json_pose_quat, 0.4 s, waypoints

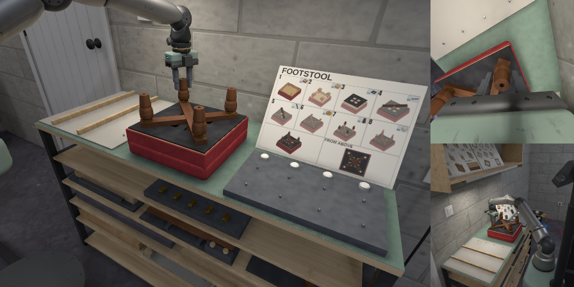R 632 -322 181, 0 0 -100, 93 -36 0, 43. Base. Camera -89 -864 457, 75 42 -51, 49 -87 2
{"arm": {"position": [0.632, -0.322, 0.181], "rotation": [0.000, -0.824, -0.566, 0.000], "gripper": 0.043}, "base": [0.000, 0.000, 0.000]}

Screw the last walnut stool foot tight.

{"arm": {"position": [0.632, -0.323, 0.181], "rotation": [0.000, -0.540, -0.842, 0.000]}}
